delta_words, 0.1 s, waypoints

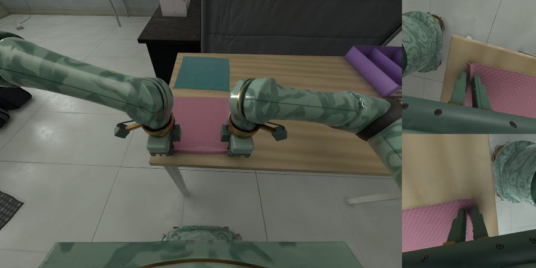R 94 387 189, -2 100 0, -3 0 -100, 12. L -98 387 192, 0 100 1, 2 -1 100, 12. Base. Head 0 57. Camera 401, 0 84 54, 100 0 0

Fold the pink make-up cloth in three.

R down 2 away 6 tipaway 0 close 6 L down 2 away 6 ccw 1 close 6 B500500500 E499500
